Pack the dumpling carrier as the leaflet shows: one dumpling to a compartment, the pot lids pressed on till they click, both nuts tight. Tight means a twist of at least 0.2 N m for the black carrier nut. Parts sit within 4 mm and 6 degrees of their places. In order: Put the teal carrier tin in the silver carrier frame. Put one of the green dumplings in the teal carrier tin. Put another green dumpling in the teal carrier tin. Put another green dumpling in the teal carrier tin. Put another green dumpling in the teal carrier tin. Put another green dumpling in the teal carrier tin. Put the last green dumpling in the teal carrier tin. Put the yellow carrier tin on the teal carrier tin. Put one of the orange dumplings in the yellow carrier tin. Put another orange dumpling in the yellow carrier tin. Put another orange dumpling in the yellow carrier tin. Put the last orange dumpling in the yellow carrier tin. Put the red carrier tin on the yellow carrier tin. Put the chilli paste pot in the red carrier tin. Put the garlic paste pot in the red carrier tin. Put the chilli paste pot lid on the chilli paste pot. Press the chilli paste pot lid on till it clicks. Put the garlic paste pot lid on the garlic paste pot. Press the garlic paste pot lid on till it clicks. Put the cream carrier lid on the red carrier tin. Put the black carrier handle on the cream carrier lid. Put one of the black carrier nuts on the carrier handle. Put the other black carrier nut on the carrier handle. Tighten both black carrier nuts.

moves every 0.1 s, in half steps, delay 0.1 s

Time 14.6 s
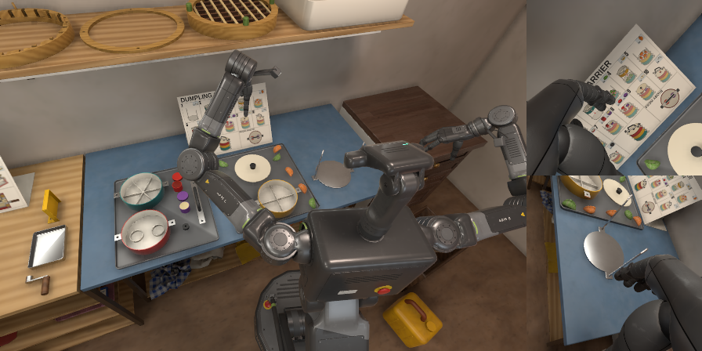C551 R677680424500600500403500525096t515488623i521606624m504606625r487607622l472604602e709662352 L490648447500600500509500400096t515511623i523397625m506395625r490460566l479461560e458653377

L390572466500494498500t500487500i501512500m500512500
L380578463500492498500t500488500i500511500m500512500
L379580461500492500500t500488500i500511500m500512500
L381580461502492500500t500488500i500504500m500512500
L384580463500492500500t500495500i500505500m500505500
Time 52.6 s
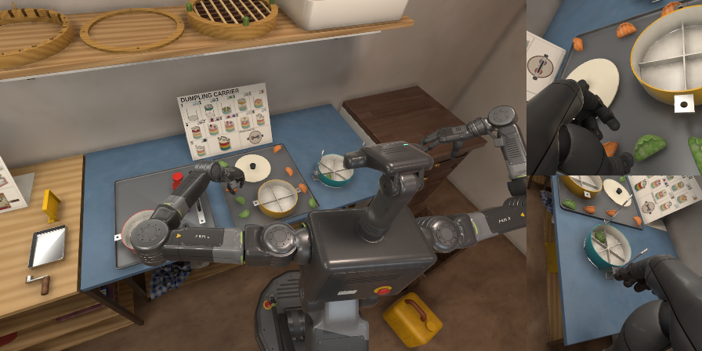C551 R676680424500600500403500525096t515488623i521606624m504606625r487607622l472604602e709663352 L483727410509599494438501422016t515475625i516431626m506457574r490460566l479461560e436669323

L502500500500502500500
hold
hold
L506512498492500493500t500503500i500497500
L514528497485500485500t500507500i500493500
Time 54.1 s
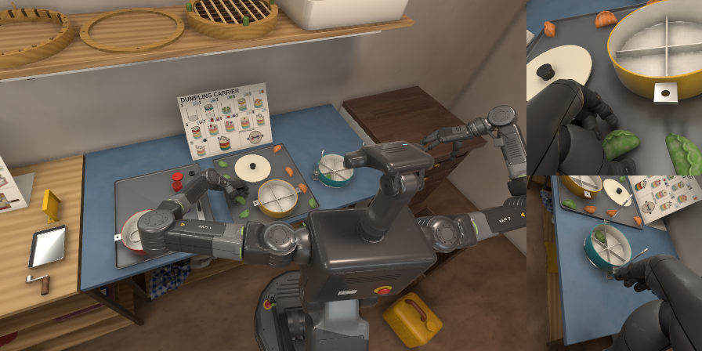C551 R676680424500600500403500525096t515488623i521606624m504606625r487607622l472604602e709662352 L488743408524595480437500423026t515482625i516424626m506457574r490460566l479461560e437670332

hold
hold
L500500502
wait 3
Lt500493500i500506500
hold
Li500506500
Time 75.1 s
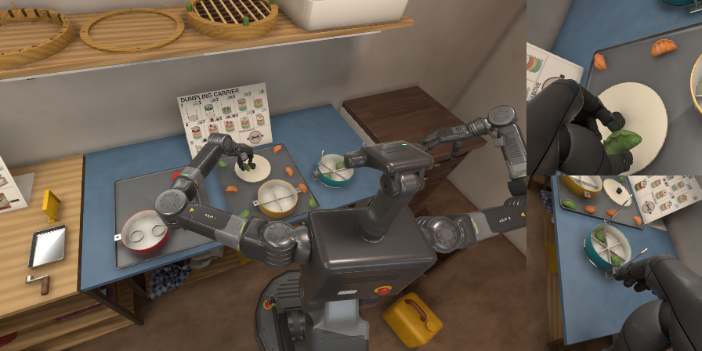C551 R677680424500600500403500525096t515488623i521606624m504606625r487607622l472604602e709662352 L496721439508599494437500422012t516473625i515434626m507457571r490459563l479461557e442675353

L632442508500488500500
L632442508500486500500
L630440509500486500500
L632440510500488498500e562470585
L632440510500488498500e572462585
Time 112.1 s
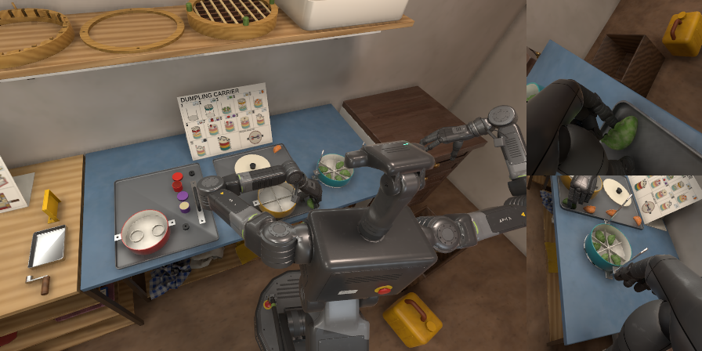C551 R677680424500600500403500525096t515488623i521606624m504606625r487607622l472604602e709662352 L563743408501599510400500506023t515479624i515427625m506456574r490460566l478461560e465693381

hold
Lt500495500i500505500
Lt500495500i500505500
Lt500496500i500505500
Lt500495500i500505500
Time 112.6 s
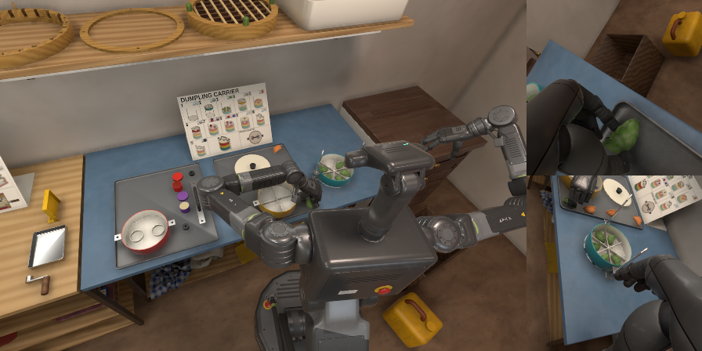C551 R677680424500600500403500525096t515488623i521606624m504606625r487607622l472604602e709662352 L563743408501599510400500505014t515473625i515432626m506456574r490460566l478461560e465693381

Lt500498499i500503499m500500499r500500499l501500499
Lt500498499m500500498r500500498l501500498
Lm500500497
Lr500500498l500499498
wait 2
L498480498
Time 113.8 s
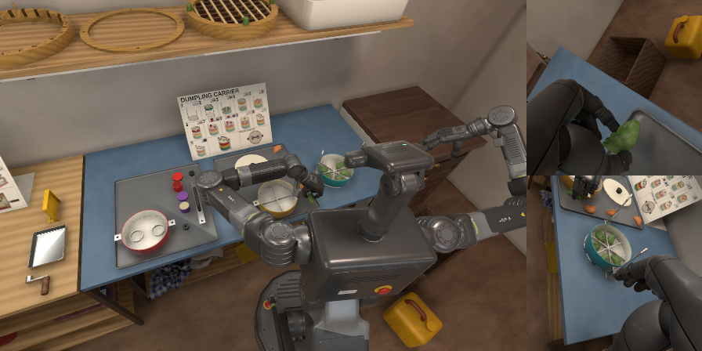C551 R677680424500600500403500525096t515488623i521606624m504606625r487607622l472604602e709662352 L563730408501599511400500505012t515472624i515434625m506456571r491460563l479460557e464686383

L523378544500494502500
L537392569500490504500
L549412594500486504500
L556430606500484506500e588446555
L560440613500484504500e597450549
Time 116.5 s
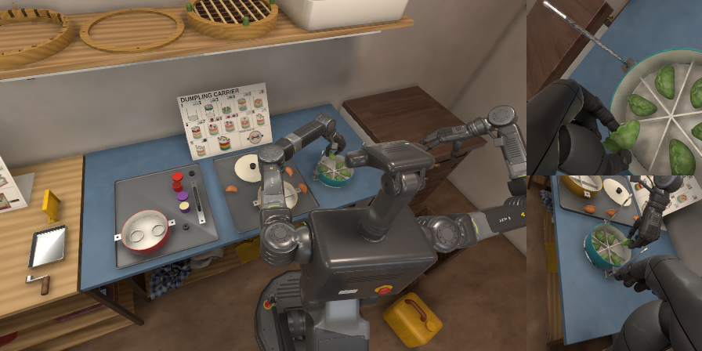C551 R677680424500600500403500525096t515488623i521606624m504606625r487607622l472604602e709662352 L592726464489599508403491478011t515471624i515434625m506456570r490460562l479460557e516677405

L498518498
L498538498
L498554496
L498552498
L498544498
L498532498
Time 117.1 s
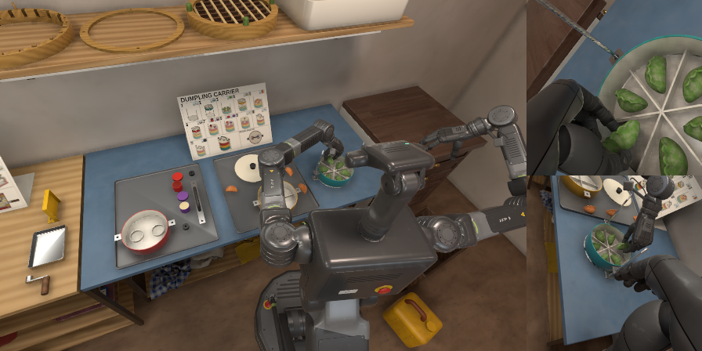C551 R677680424500600500403500525096t515488623i521606624m504606625r487607622l472604602e709662352 L592735464489599508403491478011t515471624i515434625m506456570r490460562l479460557e516682404

L498516496
hold
hold
L498498498
hold
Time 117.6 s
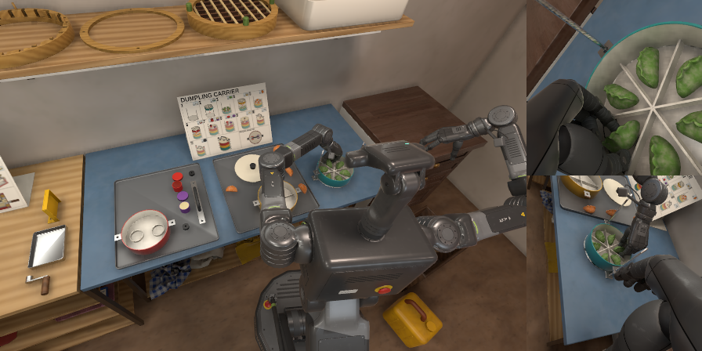C551 R677680424500600500403500525096t515488623i521606624m504606625r487607622l472604602e709662352 L592739464489599509403491478011t514471624i515434625m506456570r490460562l479460557e517684404

Lt500499500i500502500
Lt500499500i500499500
Lt500501500
Lt500502500i500498500
hold
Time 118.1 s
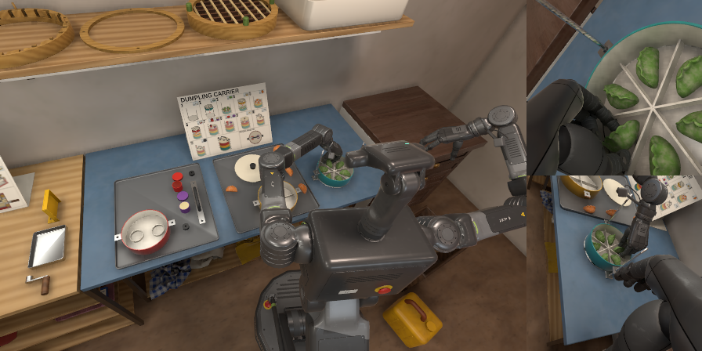C551 R677680424500600500403500525096t515488623i521606624m504606625r487607622l472604602e709662352 L592739464489599509403491478011t514471624i515433625m506456570r490460562l479460557e517685404

hold
Lt500503500
hold
hold
Lt501503501i500498500
hold
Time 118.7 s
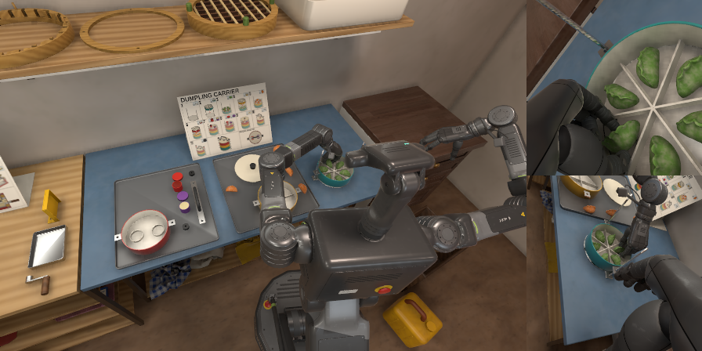C551 R677680424500600500403500525096t515488623i521606624m504606625r487607622l472604602e709662352 L592739464489599509403491478012t514471624i515433625m506456570r490460562l479460557e517685404

Lt501504501
hold
L498490498i499497500
L498472498t501505501
L498450496500498500500
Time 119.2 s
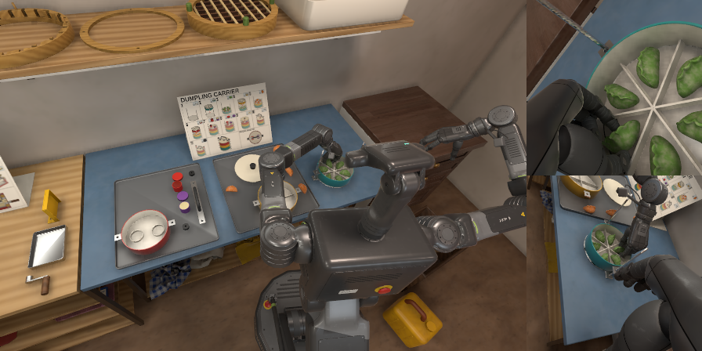C551 R677680424500600500403500525096t515488623i521606624m504606625r487607622l472604602e709662352 L592739464489599508403491478013t514472624i515432625m506456570r490460562l479460557e517684404

L500432494498492498500t501501500i500501500m500500501r500500501l500500501e494460506
L509432487494478496500m500500502r500500502e490456505
L520444475491452491500t500499499l500500502
L531464462489432489500m500500502r500500502
L533476456489422485500t500499500i500501500m500500502
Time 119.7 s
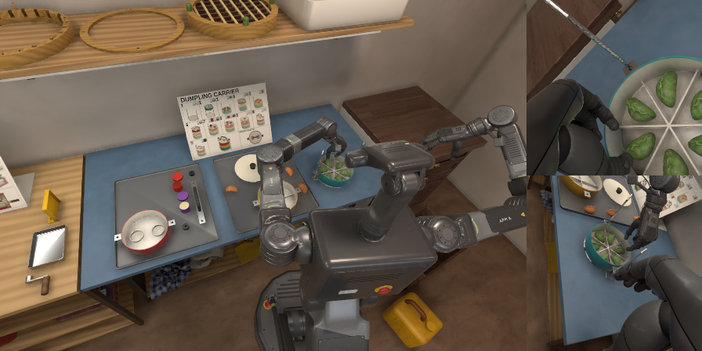C551 R677680424500600500403500525096t515488623i521606624m504606625r487607622l472604602e709662352 L594726461491600504407493464017t515475624i515431625m506456572r490460564l478460558e514676405

L535482454489420483500m500500502r500500501l501501501
L533486456491420481500
L531486460495426482500
L525488466497440484500
L518492475499456488500
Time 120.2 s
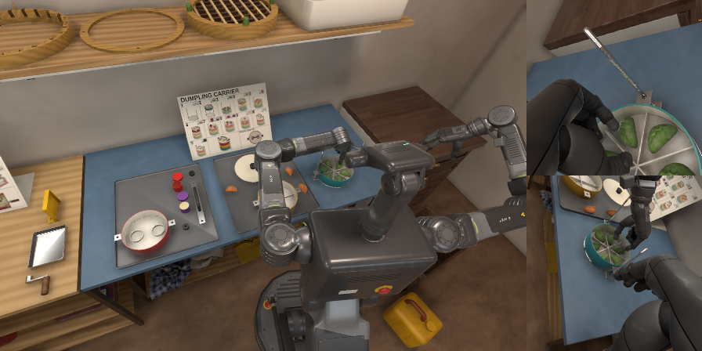C551 R677680424500600500403500525096t515488623i521606624m504606625r487607622l472604602e709662352 L603722451506600495447499415015t515474624i515431625m506457574r490460566l479461559e512672405

L507496486
hold
hold
hold
L506512498e516500501
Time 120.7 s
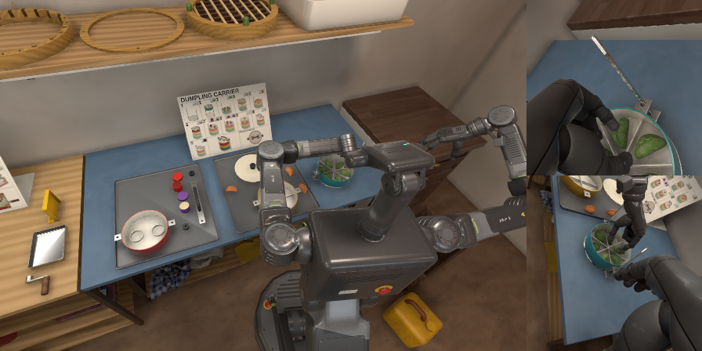C551 R677680424500600500403500525096t515488623i521606624m504606625r487607622l472604602e709662352 L606721448512599496465501406015t515474624i515431625m506457574r490460566l479461559e514672405

L514526499500498500500
L520538499
L520540499
L512542499
L506536498
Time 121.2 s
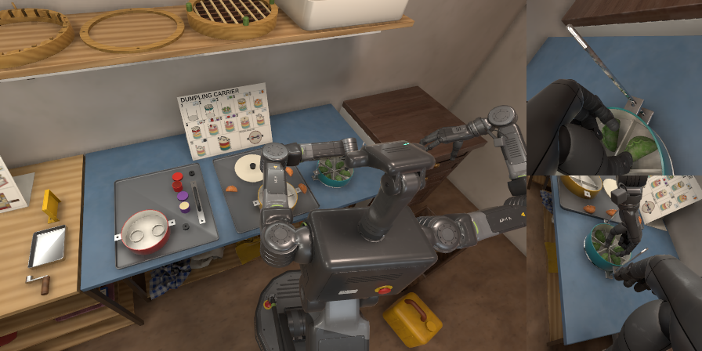C551 R677680424500600500403500525096t515488623i521606624m504606625r487607622l472604602e709662352 L609728449511599496466500406015t515474624i515431625m506457574r490460566l479461559e518675405

L500522498
hold
hold
hold
L498500498
L498502498
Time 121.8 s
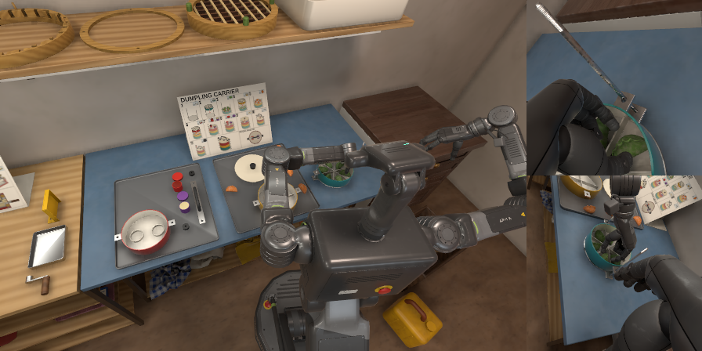C551 R677680424500600500403500525096t515488623i521606624m504606625r487607622l472604602e709662352 L610733449511599496466500406015t515474624i515431625m506457574r490460566l479461559e519678405

L498504498e504516496
L498504498e504522496
L498506498e504522496
L496508498
L498508498
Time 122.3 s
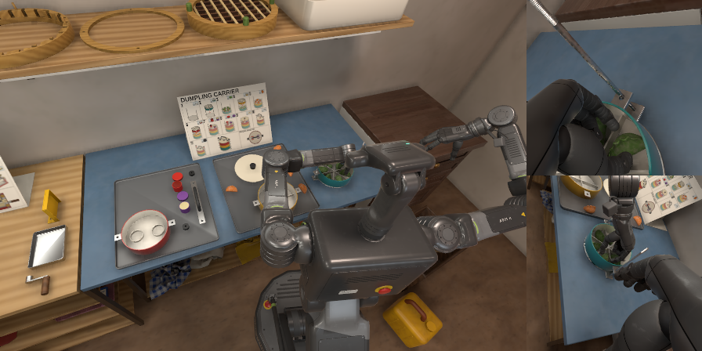C551 R677680424500600500403500525096t515488623i521606624m504606625r487607622l472604602e709662352 L610735449511599496466500406015t515474624i515431625m506457574r490460566l479461559e519682404

L498506498
L498506498
hold
hold
hold
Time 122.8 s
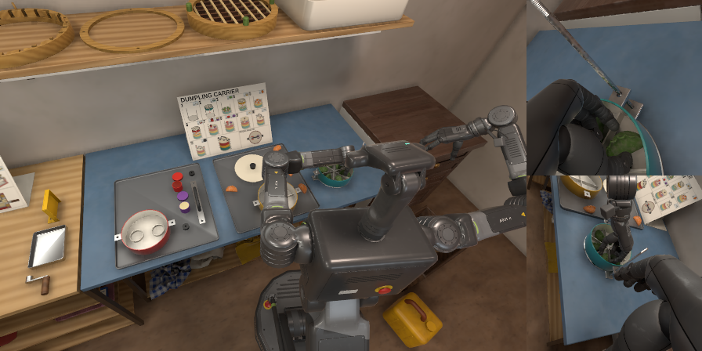C551 R677680424500600500403500525096t515488623i521606624m504606625r487607622l472604602e709662352 L610737449512599496466500406015t515474624i515431625m506457574r490460566l479461559e519683404

Lt500497500i500503500
Lt500495500i500505500
Lt500495500i500505500
Lt500495500i501505500
Lt500496500i501505500
Lt500496500i501505500
Lt500495500
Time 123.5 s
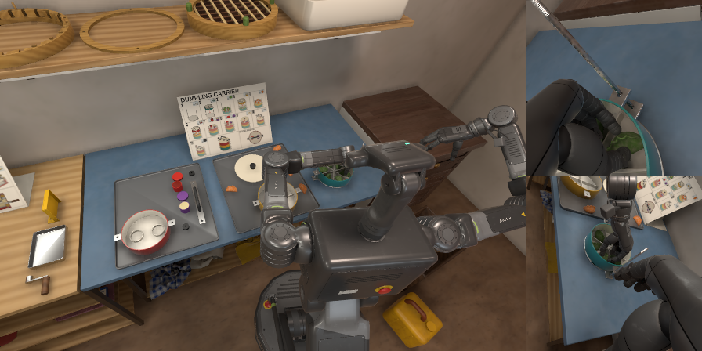C551 R677680424500600500403500525096t515488623i521606624m504606625r487607622l472604602e709662352 L610737449512599496466500406005t515467625i516438626m506457574r490460566l479461559e519683404

Lt500497499i500503499
Lm500500498r500500498l500500498
Lm500500497
Lt500498499r500499498
Ll500499499
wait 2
L498498496500486500500
L496496496500474500500
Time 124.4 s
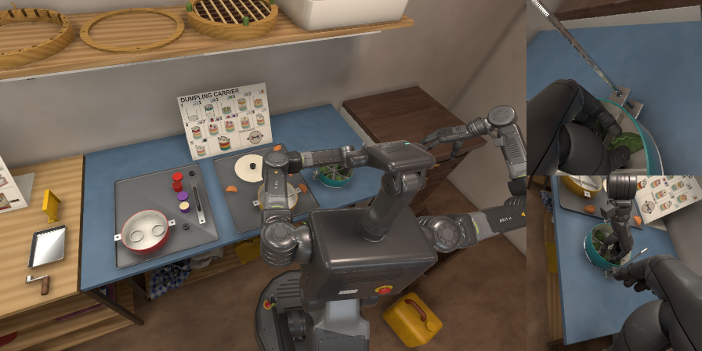C551 R677680424500600500403500525096t515488623i521606624m504606625r487607622l472604602e709662352 L610737449512599496466500406004t515467624i516440625m507456571r490459563l478460557e519683404

L496496494500476500500
hold
L498498498t500497499m500500499r500500499
Li500502499
hold
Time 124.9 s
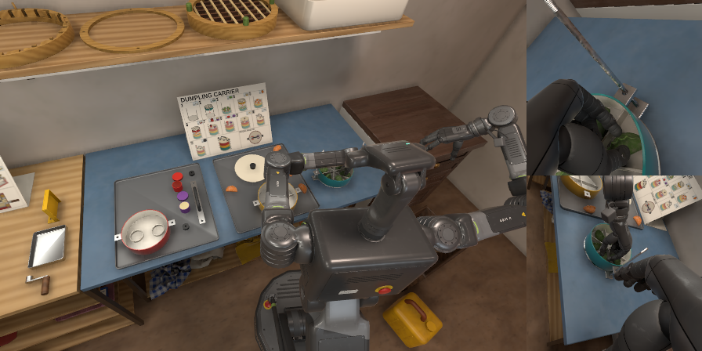C551 R677680424500600500403500525096t515488623i521606624m504606625r487607622l472604602e709662352 L610737448512599498478500402003t515466624i516440625m507456571r490459563l478460557e521684404

Lt500499500i500501500
Lt500501500i500500501m500500501r500500501
Li500499500
Lt500502500i500498500
Lt500502500i500497500
hold
Lm500500501r500500501l500500501
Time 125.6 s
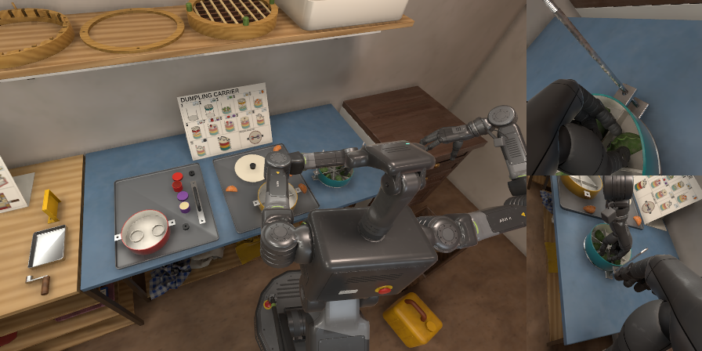C551 R677680424500600500403500525096t515488623i521606624m504606625r487607622l472604602e709662352 L610737448512599498478500402007t515469624i516437626m507456571r490459563l478460557e521684404

Lt500501500m500500502r500500502
Ll500500501
Ll501500501
Lm500500501r500501501
hold
Ll500501501
L498494498
L498480498
L498462498
L498448498
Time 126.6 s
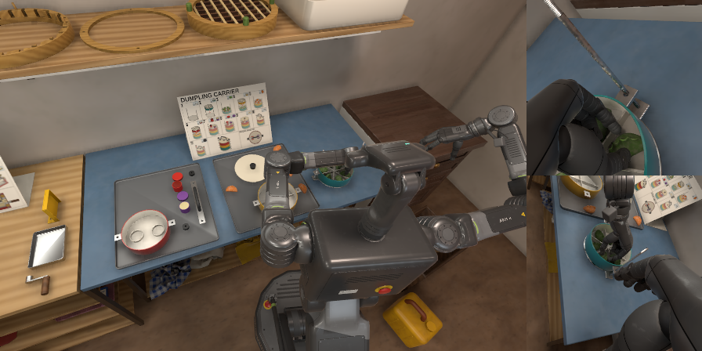C551 R677680424500600500403500525096t515488623i521606624m504606625r487607622l472604602e709662352 L610735448512599498478500402008t515470624i516436626m507456574r490460566l478461559e521683404

L494442496
L480442493e484464505
L469446492
L472464494
hold
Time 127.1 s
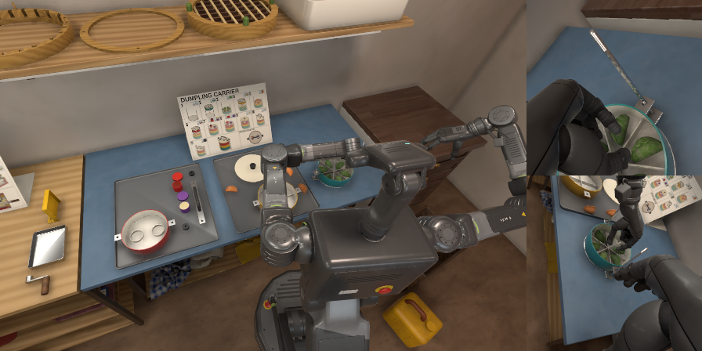C551 R677680424500600500403500525096t515488623i521606624m504606625r487607622l472604602e709662352 L606722447512599498478501402008t515470624i516436626m507456574r490460566l478461559e517676405

hold
hold
hold
L498478498t500505500i499496499
L498460498500496498500
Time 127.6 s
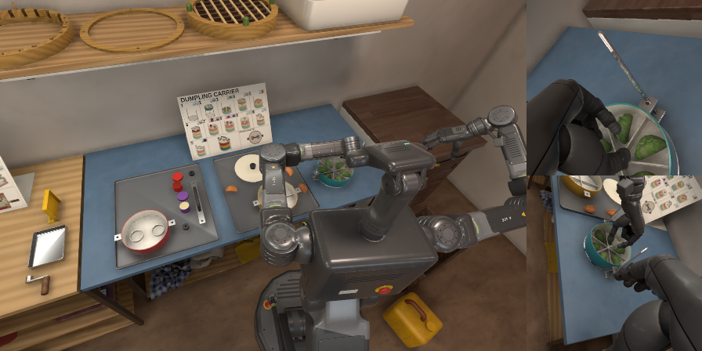C551 R677680424500600500403500525096t515488623i521606624m504606625r487607622l472604602e709662352 L605721447512599498478500402009t515470624i516436626m507456574r490460566l478461559e516675405

L495454508499476490500
L493470516497452482500i500498500e514488501
L490494523500434476500e518486501
L490516523504428476500e524496500
L490530523506426476500e532518498
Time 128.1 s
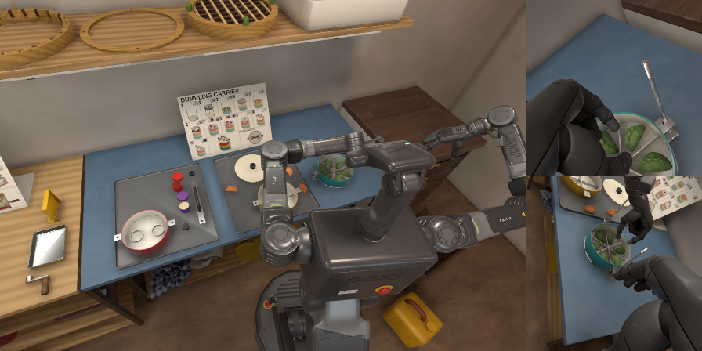C551 R677680424500600500403500525096t515488623i521606624m504606625r487607622l472604602e709662352 L605715451524597503511500401015t515474624i515432625m507456574r490460566l478461559e518672405

L490530521508430477500e538532497
L493528516507442480500e534532495
L495520512507456486500e532522494
L498510506505474492500
L496502502
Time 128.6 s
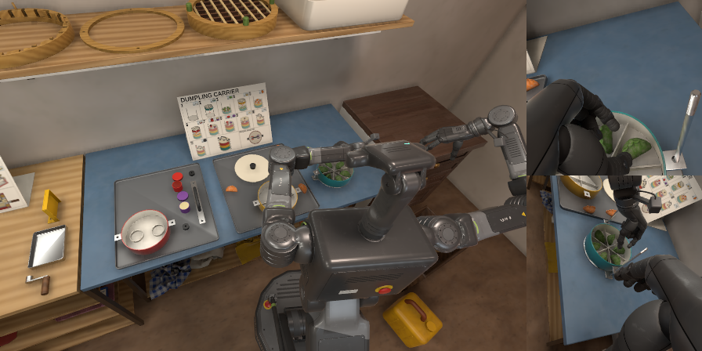C551 R677680424500600500403500525096t515488623i521606624m504606625r487607622l472604602e709662352 L604722457533592523557500418015t515474624i515432625m507456574r490460566l478461559e525677405

hold
hold
L502512504
L505528512
L509540517
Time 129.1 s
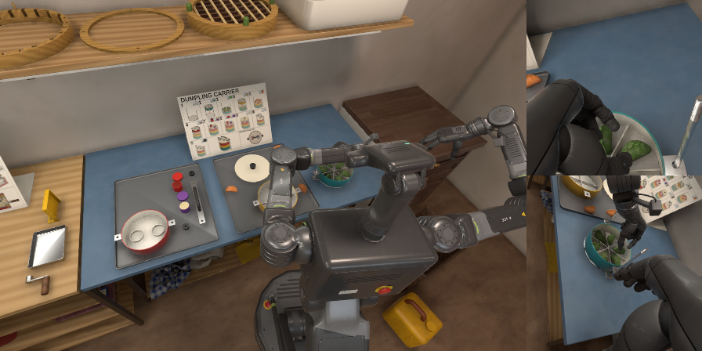C551 R677680424500600500403500525096t515488623i521606624m504606625r487607622l472604602e709662352 L604723457533591524559500419015t515474624i515432625m507456574r490460566l478461559e526678404

L507540517
L505540508
L502534504
L500522500
hold
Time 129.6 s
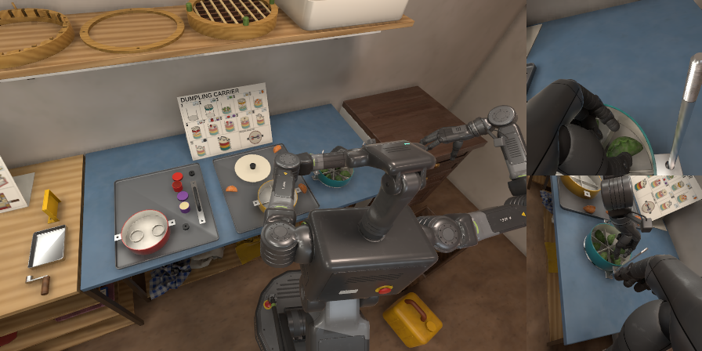C551 R677680424500600500403500525096t515488623i521606624m504606625r487607622l472604602e709662352 L606733461533591524558500419015t515474624i515432625m507456574r490460566l478461559e529684403

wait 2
L496498498
L496500498
L496504498
L498506498
L498508498
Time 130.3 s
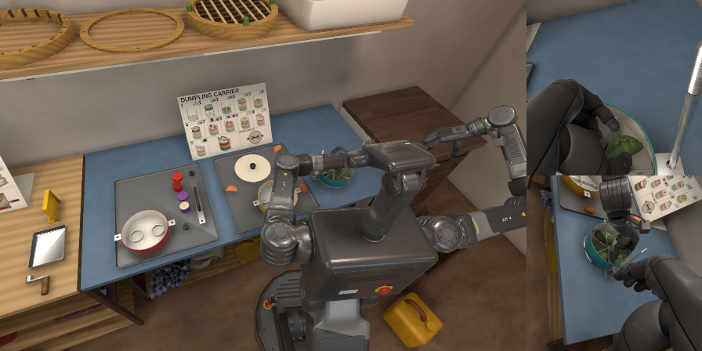C551 R677680424500600500403500525096t515488623i521606624m504606625r487607622l472604602e709662352 L605734461533591524558500419015t515474624i515432625m507456574r490460566l478461559e529685403

L498506498e506498500
L498508498
L498506498
hold
L498500498
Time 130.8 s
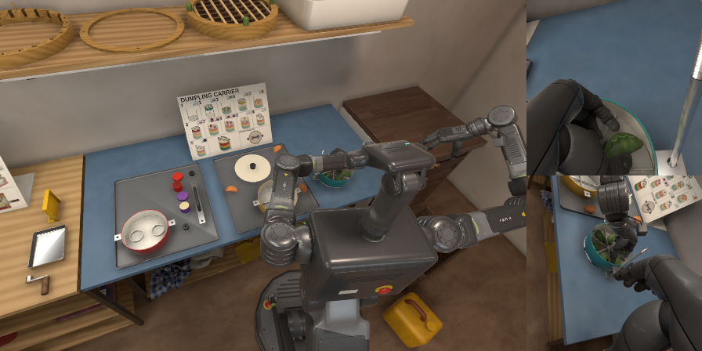C551 R677680424500600500403500525096t515488623i521606624m504606625r487607622l472604602e709662352 L605737461533591524558500419015t515474624i515432625m507456574r490460566l478461559e529685403

hold
hold
Lt501496500i500503500
hold
Lt500496500i500503500
Lt500497500i500503500
